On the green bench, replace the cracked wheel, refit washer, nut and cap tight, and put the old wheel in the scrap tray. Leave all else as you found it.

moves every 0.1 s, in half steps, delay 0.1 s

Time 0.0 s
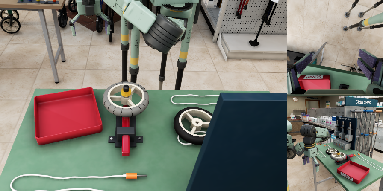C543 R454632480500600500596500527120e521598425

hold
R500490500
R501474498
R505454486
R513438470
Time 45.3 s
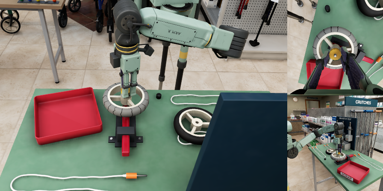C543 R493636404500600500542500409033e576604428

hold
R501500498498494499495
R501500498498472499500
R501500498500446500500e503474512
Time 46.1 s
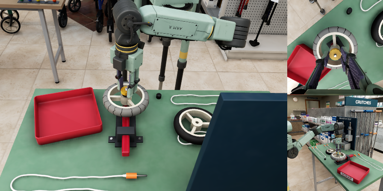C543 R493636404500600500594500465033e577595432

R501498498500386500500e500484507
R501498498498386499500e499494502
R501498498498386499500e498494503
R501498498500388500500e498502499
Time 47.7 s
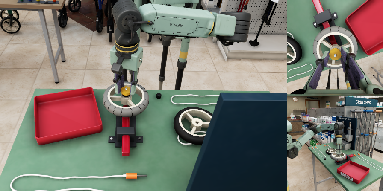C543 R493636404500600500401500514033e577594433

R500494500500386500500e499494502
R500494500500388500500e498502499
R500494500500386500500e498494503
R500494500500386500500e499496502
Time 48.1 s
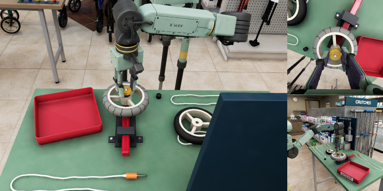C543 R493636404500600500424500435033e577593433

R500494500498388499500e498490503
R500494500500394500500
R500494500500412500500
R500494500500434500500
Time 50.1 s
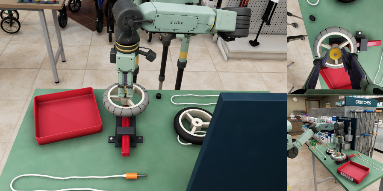C543 R493635404500600500482500402042e577593433

R500500500500606500500e497536480
R500502500500612500500
R500500500500612500500
R500500500500614500500e495526486
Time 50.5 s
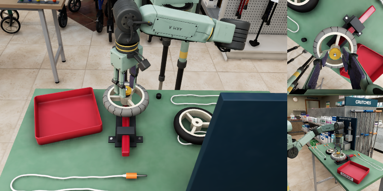C543 R493635404500600500416500445042e576600429

R500502500500614500500e498508496
R500502500498614499500e500496503
R500500500500610500500e500500500
R500500500500612500500e502498501
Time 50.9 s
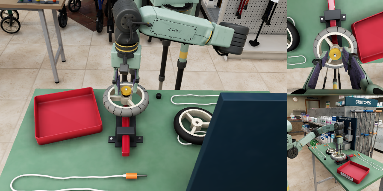C543 R493635404500600500404500526042e576602429

R500500500500612500500e502498501
R500500500500612500500e502498501
R500500500500612500500e500500500
R500502500500610500500e502500501
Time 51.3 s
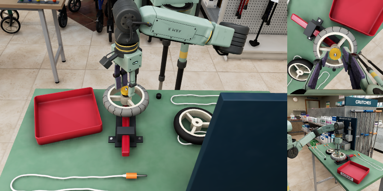C543 R493636404500600500454500589042e576601429

R500502500500614500500e500502500
R500500500500614500500e502498501
R500500500500600500500
R500500500500580500500e500498500
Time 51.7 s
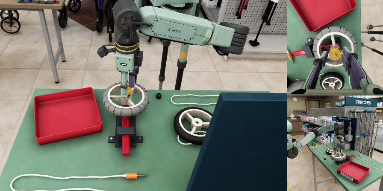C543 R493636404500600500532500595042e576602429

R500502500500554500500e502486507
R500500500500524500500
hold
hold
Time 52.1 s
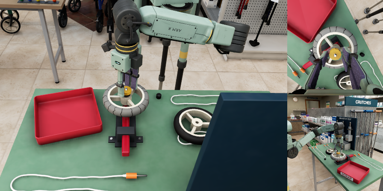C543 R493636404500600500555500584042e576600429

R500500500500500500487
hold
hold
hold
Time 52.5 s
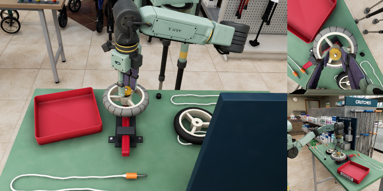C543 R493636404500600500555500584033e576600429

hold
hold
R500500500500488500495
R500500500500466500500
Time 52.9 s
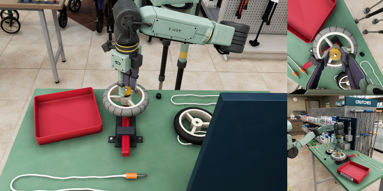C543 R493636404500600500552500585033e576600429

R500498500500440500500
R500498500500412500500
R500498500500396500500
R500498500500390500500e502480511
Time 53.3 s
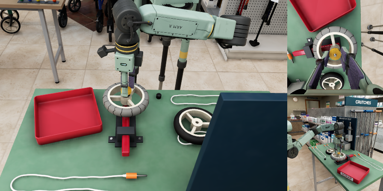C543 R493636404500600500495500600033e577594433

R501498498500386500500e500494503
R500500500500386500500e500502500
R500498500500388500500e500506497
R500498500500386500500e500500500
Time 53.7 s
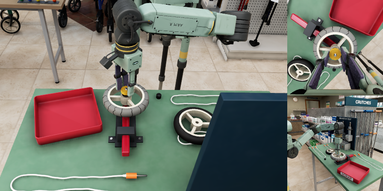C543 R493635404500600500422500563033e577594433

R500498500500388500500e500498500
R500500500500386500500e500494503
R500500500500388500500e498502499
R500498500500390500500e496494502
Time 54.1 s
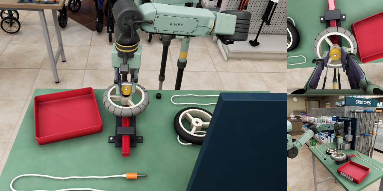C543 R493635404500600500401500485033e577593433

R500498500500386500500e498500499
R500498500500386500500e500500500
R500500500500390500500e498502499
R500500500500388500500
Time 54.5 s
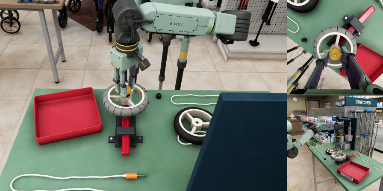C543 R493635404500600500445500416033e577593433

R500500500500398500500e500470517
R500498500500420500500e499476514
R500500500500448500500e499496502
R500500500500476500500
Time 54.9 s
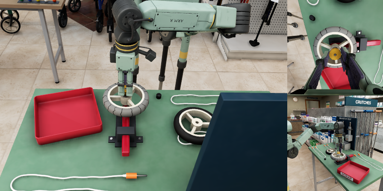C543 R493635404500600500503500400033e577589436

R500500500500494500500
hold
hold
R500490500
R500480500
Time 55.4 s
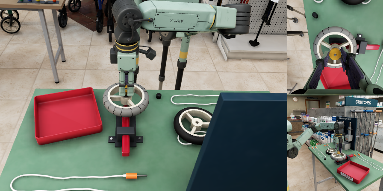C543 R493635404500600500505500400033e576588436

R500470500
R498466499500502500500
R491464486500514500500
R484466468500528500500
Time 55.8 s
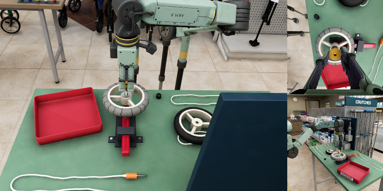C543 R493628403500600500504500400034e574586436

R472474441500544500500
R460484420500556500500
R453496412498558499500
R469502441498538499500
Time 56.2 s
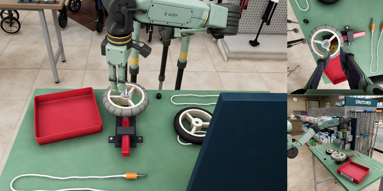C543 R486623390500600501470501405028e560590429

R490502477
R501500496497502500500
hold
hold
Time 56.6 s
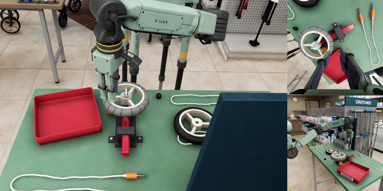C543 R483623384500600500459500409028e557590428

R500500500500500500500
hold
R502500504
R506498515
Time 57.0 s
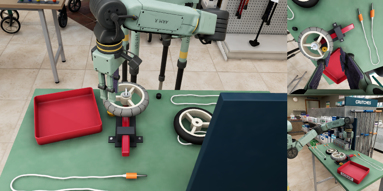C543 R483623384500600500459500409028e558590428

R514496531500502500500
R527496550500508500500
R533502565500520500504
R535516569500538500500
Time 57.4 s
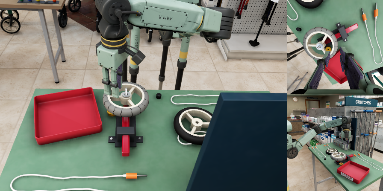C543 R488623393500600500454500411028e567589431

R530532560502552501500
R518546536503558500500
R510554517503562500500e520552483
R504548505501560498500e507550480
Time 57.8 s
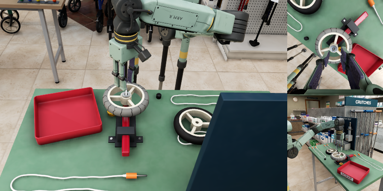C543 R493630403500600499424500435032e575597431

R500536503500556500500
R499524502500548500500
R498514499500536500500
hold
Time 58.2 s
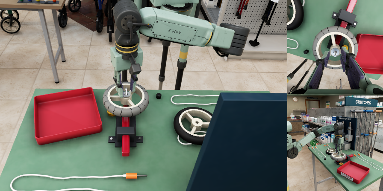C543 R493637404500600500405500468032e576604428

R500502500500504500500
hold
hold
hold
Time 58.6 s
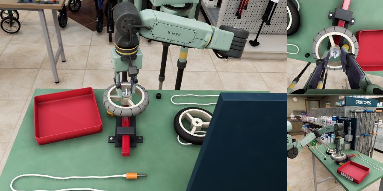C543 R493638404500600500404500473032e576604428

R500502500
R500504500
R500506500
R500508500
R500510500e503496502
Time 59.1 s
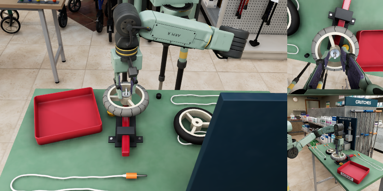C543 R493639404500600500404500472032e576604428

R500510500e505488506
R500508500e504482508
R500500500e500500500
hold
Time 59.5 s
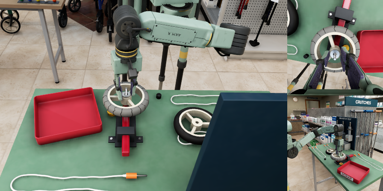C543 R493640404500600500404500472032e577602429

hold
hold
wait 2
R500500500500500500488
R501500498
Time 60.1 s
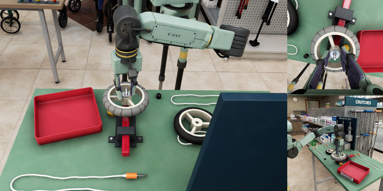C543 R493640404500600500404500472032e577603429

hold
hold
hold
R500500500
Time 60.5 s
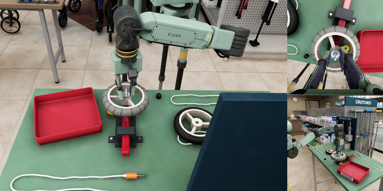C543 R493640404500600500404500472025e577603429

R500500500500500500495
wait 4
R500482500
R500464500
R500454500
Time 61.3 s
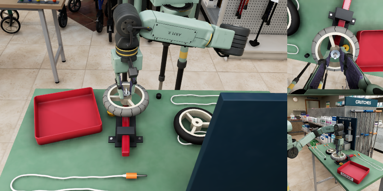C543 R493636404500600500404500472024e576601429

R498450499
R491450486
R483452467
R469466441
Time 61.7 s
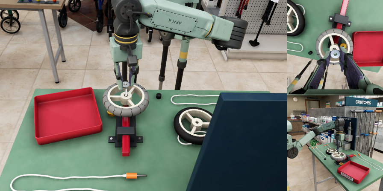C543 R491626400500600500404500472024e571596429

R459480419
R453494407
R450504400
R449522401
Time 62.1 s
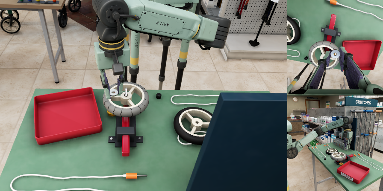C543 R482623381500600501404501472024e553595425

R452540408
R459562419
R470582437
R480598457
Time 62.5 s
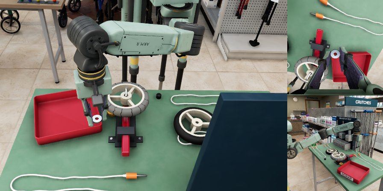C543 R473635364500600501404500472024e537602421

R488606476
R494598491
R500582497
R500558500
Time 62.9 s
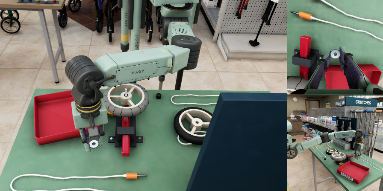C543 R471656361500600500404500472024e540611418

R500542500
R500528500
R500518500
R500508500
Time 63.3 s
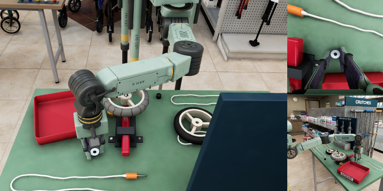C543 R471663361500600500404500472024e541615418

hold
hold
R500502500500500500516
hold
hold
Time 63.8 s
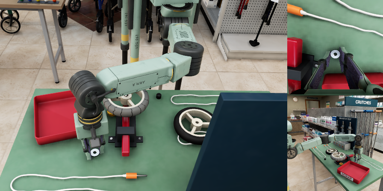C543 R471663361500600500404500472027e541615418

hold
hold
hold
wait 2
R500486500
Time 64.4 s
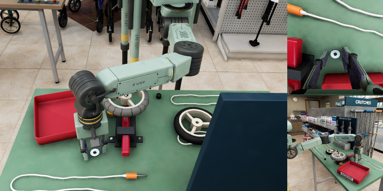C543 R471663361500600500404500472040e541615418

R500468500
R500440500500502500500
R503420502500502500503
R507402510500504500500
